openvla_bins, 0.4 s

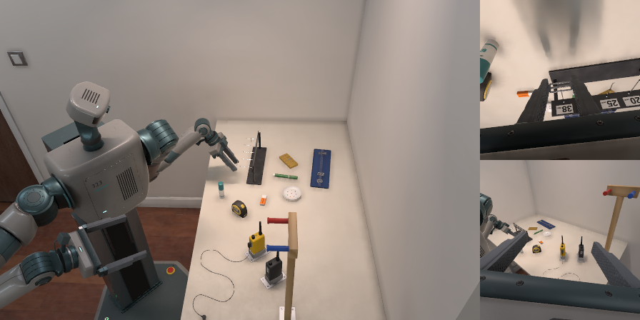R -320 226 1228, 78 -21 59, 56 68 -48, 128. L -25 24 2026, 56 67 49, 15 -67 73, 43. Base. Camera 2249, -4 -74 -67

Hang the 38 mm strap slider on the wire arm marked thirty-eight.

128 128 128 128 128 128 255 131 130 128 128 128 128 74 128 128 128
